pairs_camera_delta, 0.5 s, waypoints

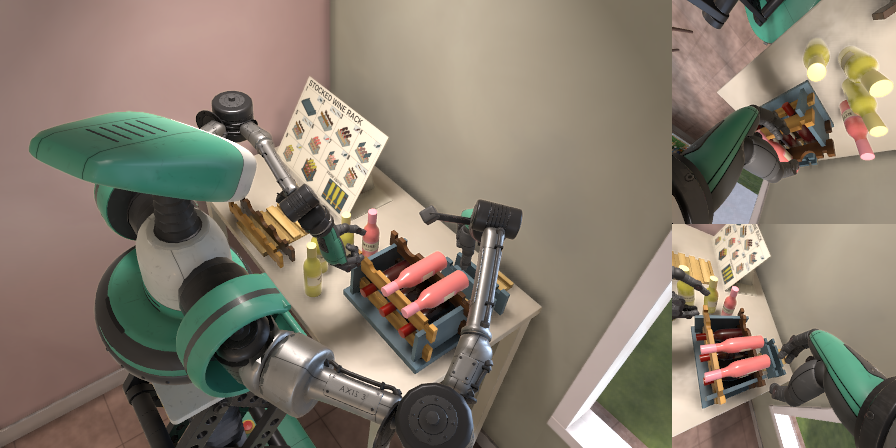R 251 57 1029, 0 71 70, 18 -69 70, 41, tips 15 19 124, 24 75 125, 7 75 125, -10 40 66, -21 39 60. L 52 47 1207, 78 -3 63, 17 -95 -25, 42, tips 16 -18 124, 23 -75 125, 6 -75 125, -10 -40 66, -21 -39 60. Base. Camera 1093, 1 -71 -70

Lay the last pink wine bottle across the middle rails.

R: position x=+0 y=-1 z=+1 rotation rx=-0.1 ry=-0.2 rz=+0.0 grip=-1 thumb thumb_x=+0 thumb_y=+0 thumb_z=+0 index index_x=+0 index_y=+0 index_z=+0 middle middle_x=-1 middle_y=+0 middle_z=+0 ring ring_x=+0 ring_y=+0 ring_z=-1 little little_x=+0 little_y=+0 little_z=+0 | L: position x=-9 y=-47 z=+24 rotation rx=-24.5 ry=-18.4 rz=+3.6 grip=-1 thumb thumb_x=+1 thumb_y=+1 thumb_z=+0 index index_x=+1 index_y=-1 index_z=+0 middle middle_x=+0 middle_y=+0 middle_z=+0 ring ring_x=+0 ring_y=+0 ring_z=+0 little little_x=+1 little_y=+0 little_z=+0 | base forward=-1 left=-1 turn_left=+0.0
